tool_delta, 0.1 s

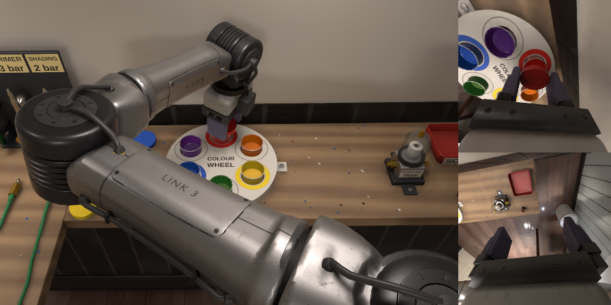R 495 327 546, 0 100 0, 100 0 4, 94. L -16 575 590, -10 99 6, 50 0 87, 48. Base. Camera 637, -1 75 66, 100 1 0

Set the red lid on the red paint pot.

R500500500 L503501505500500500497 B500500500
